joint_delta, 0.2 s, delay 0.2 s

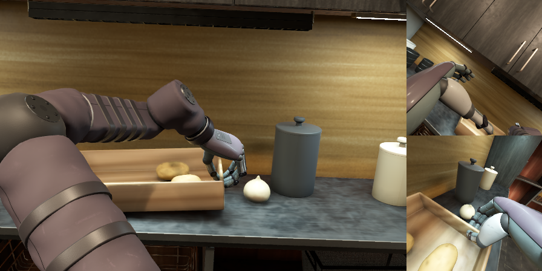R joints 116 -70 95 91 14 43 84, 675 -230 85, 35 -2 -94, 18 -98 9, 2, tips 17 36 139, 21 54 140, 4 51 141, -12 48 135, -27 51 121. L joints -36 -63 -15 147 69 -19 -32, 381 220 311, 75 -66 -4, -63 -70 -34, 114, tips 15 24 137, 21 -109 141, 4 -109 141, -13 -110 136, -28 -111 118. Torso joints 535. Camera -189 -162 433, 96 -3 -28, -1 -100 4

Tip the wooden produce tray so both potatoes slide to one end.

R465480465444398577535498t501522491i499488495m500492496r500498499l500500500 L501500500500501501499500
